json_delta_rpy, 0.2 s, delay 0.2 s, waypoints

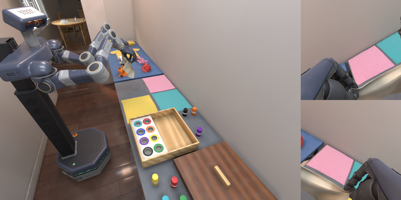R 599 -26 311, 4 17 -99, 100 -5 3, 0, tips 8 46 118, 20 43 123, 4 66 124, -12 53 121, -28 89 109. L 605 133 311, 4 -17 -98, -100 4 -4, 0, tips 16 -33 124, 21 -47 125, 4 -45 125, -12 -45 120, -27 -49 109. Base. Camera 373 -1054 750, 28 73 -63, 93 -36 -1

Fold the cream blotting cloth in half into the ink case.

{"right": {"position": {"x": 0.3, "y": -0.6, "z": -0.7}, "rotation": {"roll": 0.4, "pitch": -0.2, "yaw": 0.0}, "thumb": {"thumb_x": 8.1, "thumb_y": 0.7, "thumb_z": 0.6}, "index": {"index_x": 0.3, "index_y": -5.8, "index_z": -2.9}, "middle": {"middle_x": 0.0, "middle_y": -0.7, "middle_z": 0.4}, "ring": {"ring_x": 0.0, "ring_y": -1.0, "ring_z": 0.0}, "little": {"little_x": 0.8, "little_y": -0.5, "little_z": 0.4}}, "left": {"position": {"x": 0.2, "y": 0.2, "z": -0.4}, "thumb": {"thumb_x": 0.7, "thumb_y": -15.5, "thumb_z": -5.2}, "index": {"index_x": -1.2, "index_y": 9.7, "index_z": -4.3}, "middle": {"middle_x": 0.7, "middle_y": 4.1, "middle_z": -2.5}, "ring": {"ring_x": 0.5, "ring_y": 0.6, "ring_z": -0.1}}}
